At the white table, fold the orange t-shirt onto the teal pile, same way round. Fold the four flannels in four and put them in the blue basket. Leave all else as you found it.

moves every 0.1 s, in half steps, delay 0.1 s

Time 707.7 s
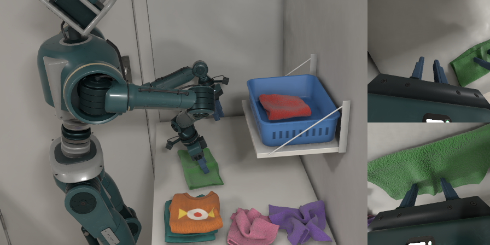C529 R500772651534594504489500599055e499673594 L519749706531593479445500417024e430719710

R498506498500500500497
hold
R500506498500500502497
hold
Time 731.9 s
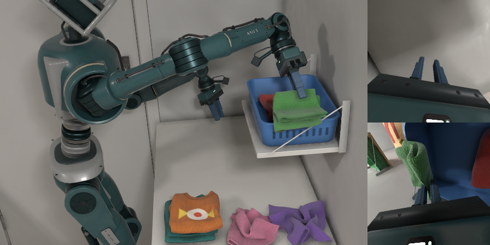C529 R568661562523575438498564577010e493621555 L519749706531593479445500417024e430719710

R501506510
R501506510
R501506510
R501506510
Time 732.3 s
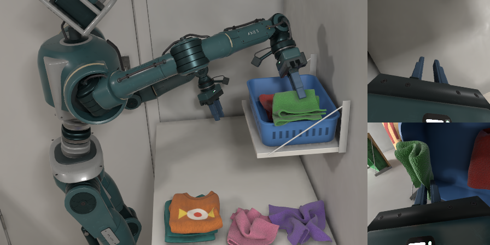C529 R569663564523575438498564577010e494622557 L519749706531593479445500417024e430719710

R501506510
R499506510
R499506510
R501506512
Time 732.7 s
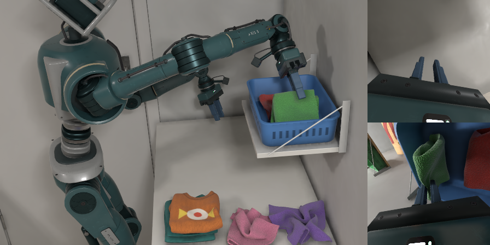C529 R569664567523575438498564577010e495622558 L519749706531593479445500417024e430719710

R501506512
R501508510
R499508508502500500500
R501506508
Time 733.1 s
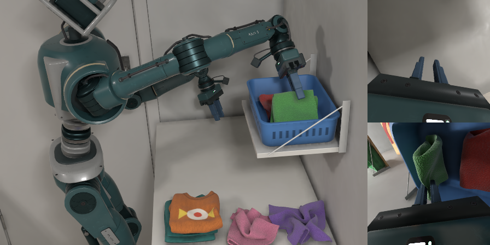C529 R569666569523575438498564577010e495623559 L519749706531593479445500417024e430719710

R501506510
R501506512502498498500
R499508510
R499506508
